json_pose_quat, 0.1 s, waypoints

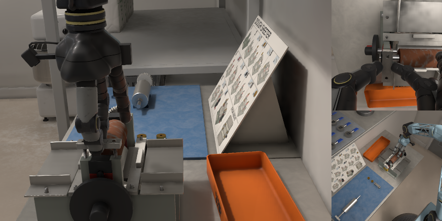R 687 -386 198, 1 0 -100, -5 100 0, 14, tips 0 -19 176, 30 101 174, 0 18 178, -30 100 174. Camera 892 -1083 503, -12 93 -35, 99 12 -4
{"arm": {"position": [0.687, -0.386, 0.198], "rotation": [0.003, -0.026, 1.000, 0.001], "gripper": 0.014, "thumb": [0.000, -0.019, 0.176], "index": [0.030, 0.101, 0.174], "middle": [0.000, 0.018, 0.178], "ring": [-0.030, 0.100, 0.174]}}

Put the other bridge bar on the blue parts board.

{"arm": {"position": [0.688, -0.381, 0.216], "rotation": [0.003, 0.006, 1.000, 0.002], "gripper": 0.000, "thumb": [0.000, -0.006, 0.171], "index": [0.030, 0.100, 0.175], "middle": [0.000, -0.003, 0.168], "ring": [-0.030, 0.095, 0.176]}}
